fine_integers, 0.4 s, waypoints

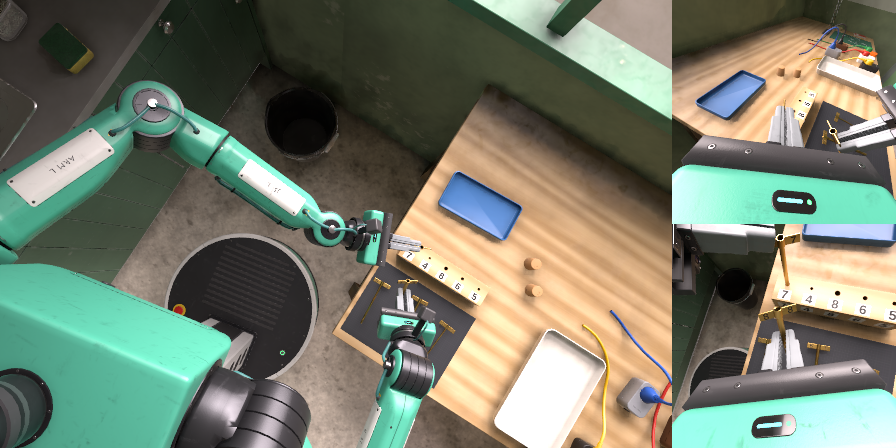R 297 -432 87, 59 14 -79, 22 -98 -1, 7. L 405 -406 132, 20 -92 -34, -98 -21 0, 1. Camera 324 -252 1017, 7 2 -100, 37 -93 0
29705,-43150,8740,-28875,-3102,-9776,680,40531,-40563,13232,16447,-13252,11516,126

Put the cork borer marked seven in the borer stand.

29702,-43144,8746,-28875,-3101,-9778,11,40548,-40617,12236,16449,-13247,11514,0
